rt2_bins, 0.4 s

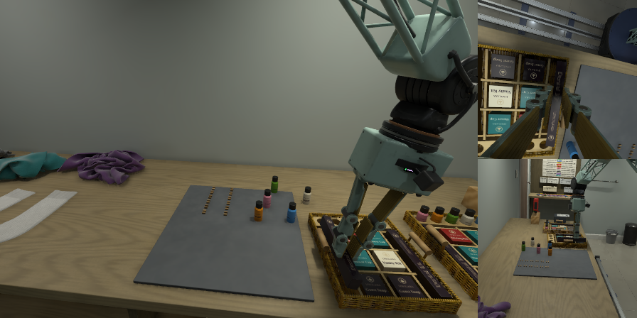R 419 -767 86, -1 22 -98, -6 97 22, 19. Base. Camera 7 -571 442, 92 9 -39, 10 -99 2

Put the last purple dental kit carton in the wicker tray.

0 128 128 125 128 128 128 235 128 128 128
